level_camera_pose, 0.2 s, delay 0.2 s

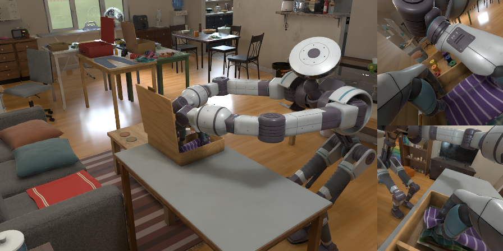R 64 862 1769, 24 96 18, 59 0 -81, 5, tips 21 45 153, 30 71 154, 6 71 154. L -83 847 1679, -1 100 -1, 58 0 -81, 15, tips 21 -40 153, 30 -76 154, 6 -76 154. Base. Camera 915, -1 40 92, 100 3 0
R516716692524596518559500419005t500500500i500500500m500500500 L479712670499600499558500419015t500500500i500500500m500500500 B500500500

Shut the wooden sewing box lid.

R515713694520597515559500419018t500492500i500508500m500507500 L479709670499600499558500419027t500508500i500493500m500493500
